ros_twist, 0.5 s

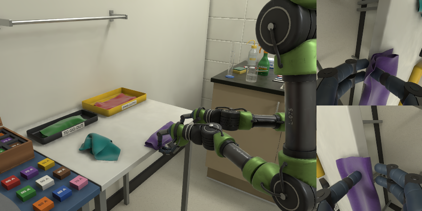R 488 -78 1, 70 0 -72, -71 9 -69, 21, tips 0 -21 145, 12 17 146, -12 17 146. L 489 105 1, 70 -1 -72, 72 8 69, 1, tips 0 9 140, 12 -9 144, -12 -10 143. Base. Camera -14 890 549, 51 -77 -37, -83 -56 2

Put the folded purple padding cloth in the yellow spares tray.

right_twist: {linear: {x: 0.002, y: -0.002, z: 0.013}, angular: {x: 0.00, y: -0.03, z: 0.00}}
right_gripper: {position: 0.000}
right_thumb: {thumb_x: 0.000, thumb_y: 0.058, thumb_z: -0.031}
right_index: {index_x: 0.000, index_y: -0.050, index_z: -0.020}
right_middle: {middle_x: 0.000, middle_y: -0.050, middle_z: -0.021}
left_twist: {linear: {x: 0.002, y: 0.001, z: 0.014}, angular: {x: 0.00, y: -0.05, z: 0.00}}
left_gripper: {position: 0.000}
left_thumb: {thumb_x: 0.000, thumb_y: -0.029, thumb_z: -0.015}
left_index: {index_x: 0.000, index_y: 0.024, index_z: -0.011}
left_middle: {middle_x: 0.000, middle_y: 0.025, middle_z: -0.011}
cmd_vel: {linear: {x: 0.000, y: 0.000}, angular: {z: 0.000}}
